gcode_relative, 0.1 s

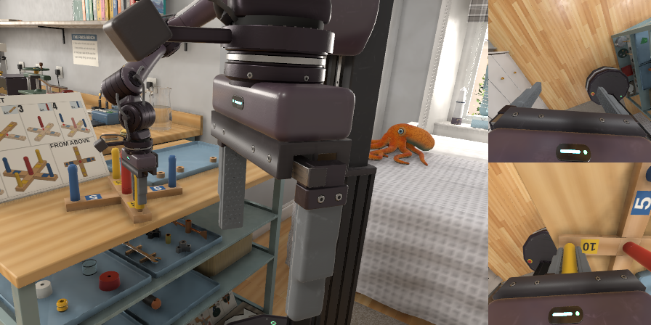R 375 -147 58, 0 0 -100, 23 -97 0, 22. L 375 521 284, 0 1 -100, 0 -100 -1, 110. Base. Camera 487 731 419, -39 -87 -29, -92 39 6

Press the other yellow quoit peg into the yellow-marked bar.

T1 G91 G1 X0.4 Y-0.1 Z-1.9 A0.0 B0.0 C0.0 S0.4
